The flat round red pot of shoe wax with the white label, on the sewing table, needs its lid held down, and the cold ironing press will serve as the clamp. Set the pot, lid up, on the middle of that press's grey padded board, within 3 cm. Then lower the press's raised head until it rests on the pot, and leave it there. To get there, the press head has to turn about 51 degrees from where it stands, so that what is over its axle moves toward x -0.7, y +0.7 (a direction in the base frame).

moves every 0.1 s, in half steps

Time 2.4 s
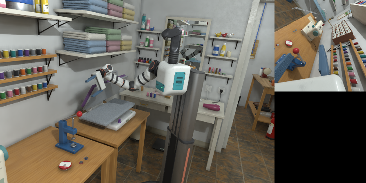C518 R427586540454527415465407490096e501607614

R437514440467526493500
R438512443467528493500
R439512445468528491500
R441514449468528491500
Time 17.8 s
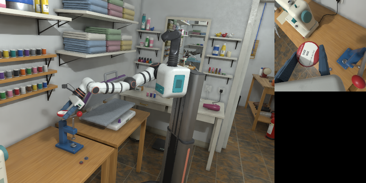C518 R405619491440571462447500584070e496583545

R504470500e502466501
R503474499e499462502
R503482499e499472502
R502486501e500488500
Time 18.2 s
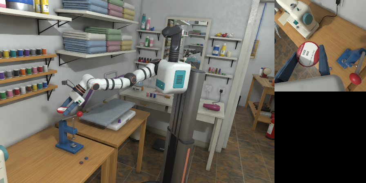C518 R405614491440571462447500584070e496576545

Re502496501
hold
R504498500
hold
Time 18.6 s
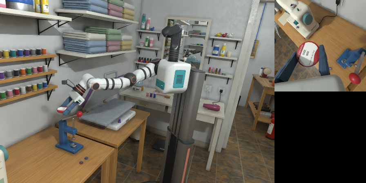C518 R405614491441571462447500584070e496576545

hold
R497498526499506502500
R490500554499512502500
R488504583500520500500
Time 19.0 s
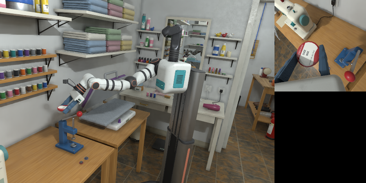C518 R404614499438570465452500587070e497582546

R489508602500526500500
R495512612502528501500
R503516614502530501500
R511518612503530499500
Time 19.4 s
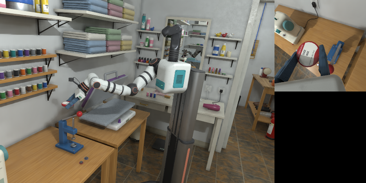C518 R403618523432570478470501596070e501596553

R518522611503530499500
R525524610502530501500
R532526607500530500500
R538528604501528498500
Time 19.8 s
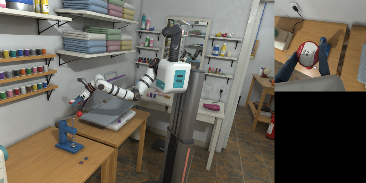C518 R408623546429570493491501600070e507608562

R542530601503528499500
R546530599503528499500
R548532598503528499500
R554534596502526501500
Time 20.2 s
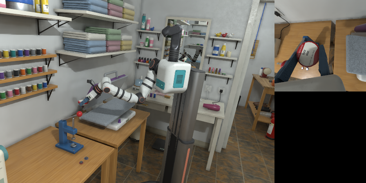C518 R418630568430571507511501599070e516617572

R555534595502524501500
R556536593503524499500
R557536591501524498500
R557536591500524500500
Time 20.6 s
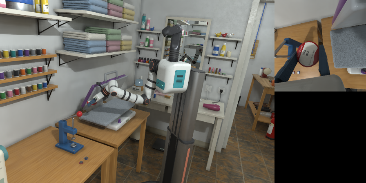C518 R430638588432571519527501596070e527623587

R558538592502522501500
R559540590503520499500
R558538589501520498500
R555538590501520498500
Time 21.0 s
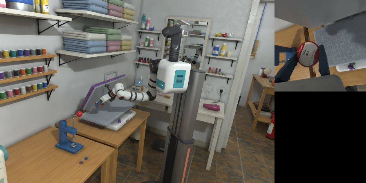C518 R442647608436571529542501591070e539621609

R553540589502520501500
R550540590502518501500
R550538592501516498500
R547538593501516498500
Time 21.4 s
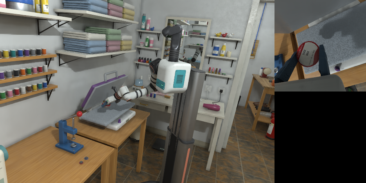C518 R452655626439571536552501586070e546608632

R541538594503516499500
R536538596502514501500
R531538595500512500500
R524534596501510498500
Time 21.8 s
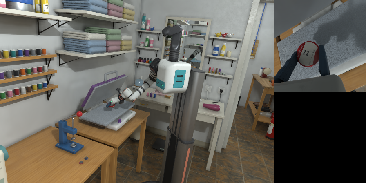C518 R460664648443571542560501580070e544591646

R518532595501510498500
R510526585502508501500
R504520571502506501500
R500514553
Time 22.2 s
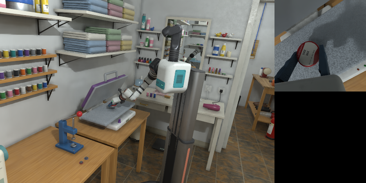C518 R462670667446571546565500576070e542588648

R498508536
R498504515
hold
hold
hold
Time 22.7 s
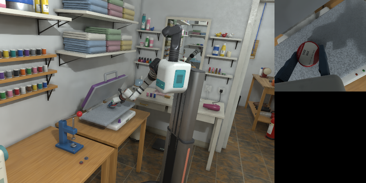C518 R461671672446571546565500576070e542589648

hold
R499498497
R497498496
hold
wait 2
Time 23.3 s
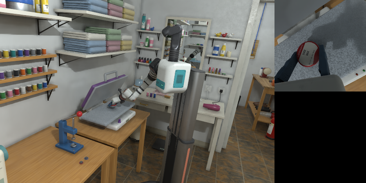C518 R461671672447571547565500576070e542589647

R490510501
R484520505
R484524505
R487524502
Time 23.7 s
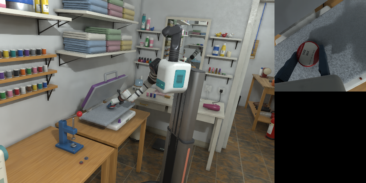C518 R459675673447571547566500576070e542597643

R494520499
R497514496499500502520
R499508497
R499502497500500500500
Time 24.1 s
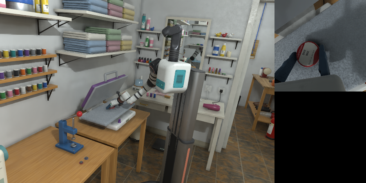C518 R457679673446571546566500576087e541602639

R501498498
hold
hold
hold
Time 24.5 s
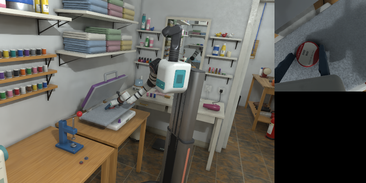C518 R458679673447571546566500575090e542602639

R511484501
R520468505
R519456499500504504500
R513450489500510509500
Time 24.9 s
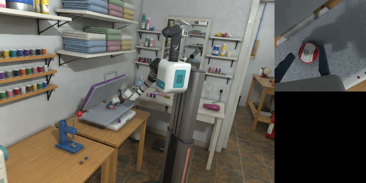C518 R461672674446569547567502574090e543593646

R505458480500518516500
R499468477499524522500
R504472472498526524500
R510474466497526526497
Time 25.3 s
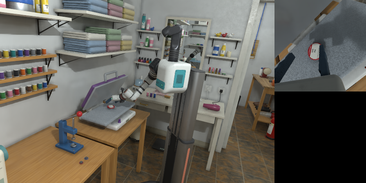C518 R462665669444563554576513563090e543588648

R514470459496524528497
R519466453498522529495
R521460450498522529500
R523454446497520530495
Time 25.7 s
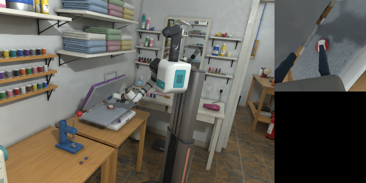C518 R465658660442552562581532549084e549592646

R525446447499520531500
R524438449500520532495
R522432453500520532500
R521426459500520532495
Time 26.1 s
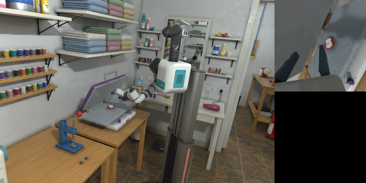C518 R472643648440538571576555535070e556597641

R519424467500520530500
R514422471500520530495
R506424476500522530500
R499426481500524530494
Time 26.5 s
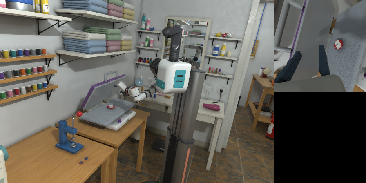C518 R474626642445526579566571523060e559602636

R485432485498524529500
R471438491496522528496
R455442495493522528500
R441444499490522526500
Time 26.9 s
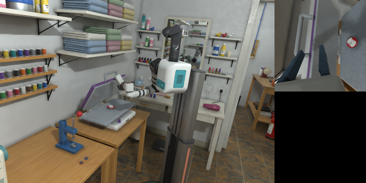C518 R467613641454520587552585508054e549610630

R432446503488522525500
R429446508486520524500
R436452512487516520500
R448458512488514516500
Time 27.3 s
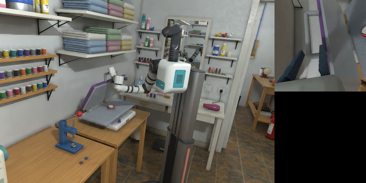C518 R453602644464523590538592492054e529612625

R465466510492510514500
R477476508494506510500
R489486503
hold
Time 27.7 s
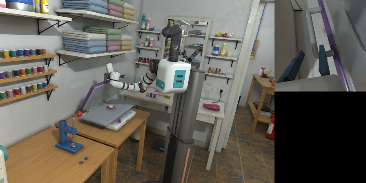C518 R448598646467525591533594486054e521611624

hold
hold
R494504515
R486506533
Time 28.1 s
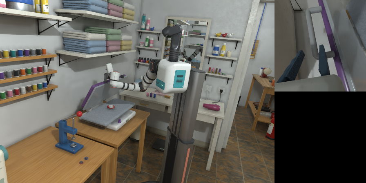C518 R447599648466525591533594487054e521609625

R485506544
R485508544
R488506534
R492502523499500502480
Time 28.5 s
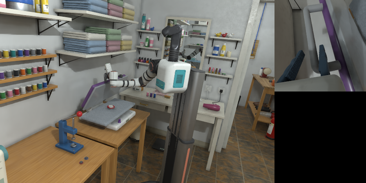C518 R444601657466525591532594486054e521601635

R494494510
R495490502
R497492498
hold
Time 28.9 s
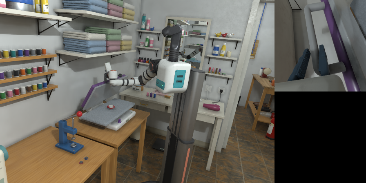C518 R443599658466525591532594486034e520599637

hold
R501498498501500498466
hold
hold
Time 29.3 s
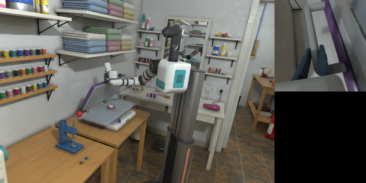C518 R443599659467525591533593486022e520599637

R502500497
hold
R502500497502500501500
hold
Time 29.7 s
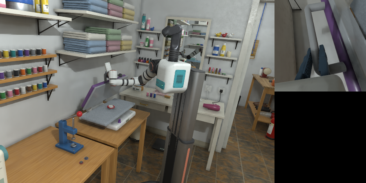C518 R443599659467525591532594486022e520599636

hold
R517508491503500506500
R532516484507500513500
R547526478510498519500
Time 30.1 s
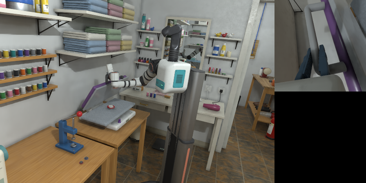C518 R447601657465520592525596488022e523599637

R556534474512498520500
R560542471512500523500
R560548471512500523500
R559552473512502523500
